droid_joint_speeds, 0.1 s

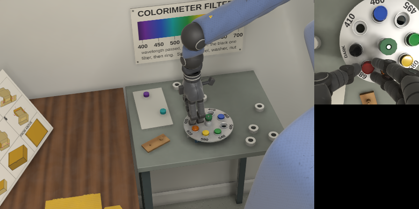R joints 110 20 -113 111 -69 12 11, 678 -2 72, 0 -1 -100, -98 20 0, 18, tips 0 -22 177, 15 19 178, -15 18 178. Torso joints 651. Camera -438 681 1226, 69 -33 -64, -47 -88 -5

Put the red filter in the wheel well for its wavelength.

[0.04, 0.00, 0.03, -0.01, -0.03, 0.05, 0.00, 0.86, 0.000, 0.000, 0.000, 0.000, 0.000, 0.000, 0.000, 0.000, 0.000, 0.002]
